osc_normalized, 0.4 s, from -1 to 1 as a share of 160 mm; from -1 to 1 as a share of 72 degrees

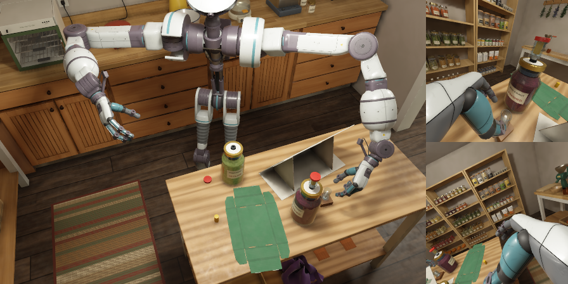R 579 -248 425, -6 82 -57, 100 7 0, 102, tips 21 -3 153, 33 119 155, 9 120 154. L 534 653 124, 2 -63 -77, -100 -5 1, 32, tips 21 -22 153, 22 -94 154, 9 -54 93. Base. Camera 1492 272 1417, -66 -13 -74, -17 98 -2

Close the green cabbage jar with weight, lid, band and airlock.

[0.000, 0.000, 0.000, 0.000, 0.000, 0.000, -0.73, 0.000, 0.000, 0.000, 0.000, 0.000, 0.000, 0.000, 0.000, 0.000, 0.006, -0.047, -0.091, 0.000, 0.000, -0.003, 0.52, 0.001, -0.021, -0.001, 0.001, 0.006, -0.001, 0.000, 0.000, 0.000, 0.000, 0.000, 0.000]
